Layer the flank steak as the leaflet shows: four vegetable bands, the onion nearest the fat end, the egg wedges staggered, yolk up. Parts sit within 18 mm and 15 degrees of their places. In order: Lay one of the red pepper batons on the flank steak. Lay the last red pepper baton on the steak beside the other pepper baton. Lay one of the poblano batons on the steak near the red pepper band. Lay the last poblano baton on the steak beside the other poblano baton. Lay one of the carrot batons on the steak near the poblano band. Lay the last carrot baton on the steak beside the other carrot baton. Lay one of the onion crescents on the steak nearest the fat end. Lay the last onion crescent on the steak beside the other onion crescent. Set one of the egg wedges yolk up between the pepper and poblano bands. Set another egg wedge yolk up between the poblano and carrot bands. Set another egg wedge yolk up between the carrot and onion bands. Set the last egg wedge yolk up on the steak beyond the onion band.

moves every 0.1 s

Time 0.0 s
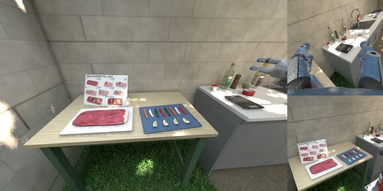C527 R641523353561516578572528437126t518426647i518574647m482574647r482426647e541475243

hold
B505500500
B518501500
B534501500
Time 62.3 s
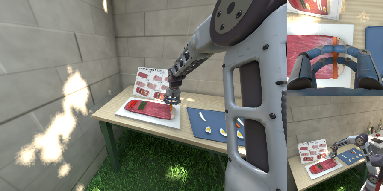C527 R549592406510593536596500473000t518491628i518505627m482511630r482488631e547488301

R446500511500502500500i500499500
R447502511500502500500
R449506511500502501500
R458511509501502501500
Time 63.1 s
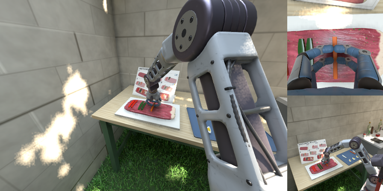C527 R521601412512593535595500468000t518490628i518505627m482511631r482488631e532495311

R500508500t500501500i500499500r500508496
Ri500499500m500492496
Rm500492495r500508495
Rt500501499
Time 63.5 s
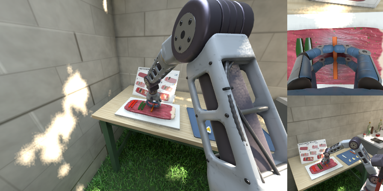C527 R521602412512593536595500468000t518491628i518505627m482511631r482488631e532496311

Rm500492496r500508496
hold
Rt500498501i500503501m500496497r500504497
Rt500495502i500508503m500502499r500499499
Rt500493502i500512503m500506500r500495500
Rt500494502m500507501r500494501
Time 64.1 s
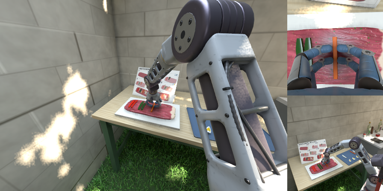C527 R521602412512593536595500468013t518485630i518514630m482514630r482486630e532496311

Rm500505501r500495501
hold
Rr500499500
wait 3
R500494500t500499500i500501500m500501500r500499500
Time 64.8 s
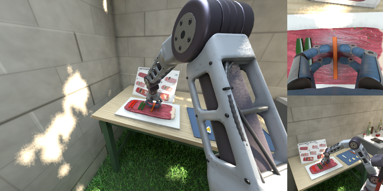C527 R521602412512593535595500468019t518482631i518517630m482518631r482482631e532496311

R502488500
R510481498
R521479496
R536482492
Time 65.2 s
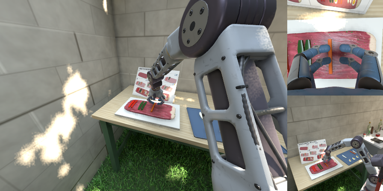C527 R527595411512593536595500469021t518482631i518518631m482518631r482482631e535493308

R548490489500499500500
R554495488500498500500
R555498488500498500500
R555500488
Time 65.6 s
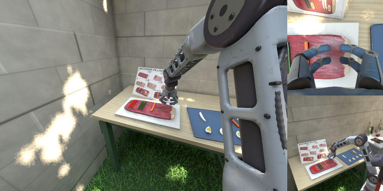C527 R549593406511593536596500471021t518482631i518518631m482518631r482482631e544488302

R555500488500498500500
R555500488
R556499488500498499500
R555501487500498499500
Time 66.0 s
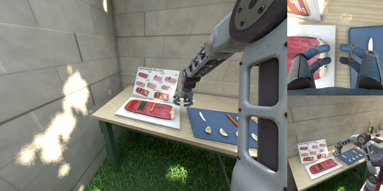C527 R573593400510593536596500474021t518482631i518518631m482518631r482482631e553487298

R555500488500498500500
R555500488500498500500
R555500488500498500500
R555500488500498499500
